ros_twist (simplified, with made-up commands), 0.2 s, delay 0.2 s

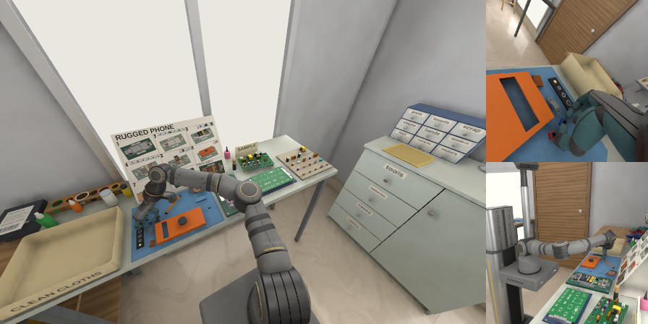R 476 284 854, 0 0 -100, -27 96 0, 6, tips 14 26 90, 15 53 91, 5 37 62. Base. Camera 16 120 1431, 69 -35 -63, -46 -89 0

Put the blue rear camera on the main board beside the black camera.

twist: {linear: {x: 0.000, y: 0.000, z: 0.000}, angular: {x: 0.00, y: 0.00, z: 0.00}}
gripper: {position: 0.000}
thumb: {thumb_x: 0.000, thumb_y: 0.000, thumb_z: 0.000}
index: {index_x: 0.001, index_y: -0.014, index_z: 0.001}
middle: {middle_x: 0.000, middle_y: 0.000, middle_z: 0.000}
cmd_vel: {linear: {x: 0.000, y: 0.000}, angular: {z: 0.00}}
